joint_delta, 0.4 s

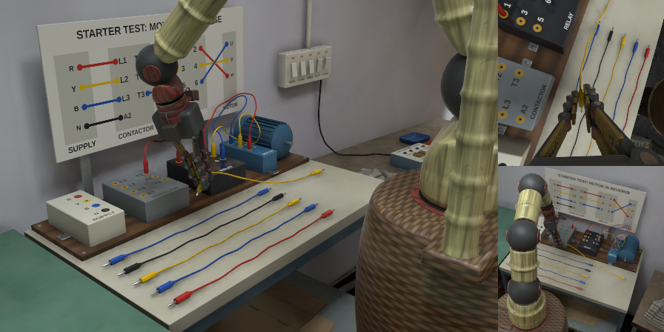R joints -18 18 46 75 -22 52 -79, 586 95 112, -5 -33 -94, -92 -36 17, 11. Torso joints 304. Base. Camera -239 847 561, 63 -69 -35, -74 -67 -1

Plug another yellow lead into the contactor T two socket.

R411488539507201525593489 B500500500
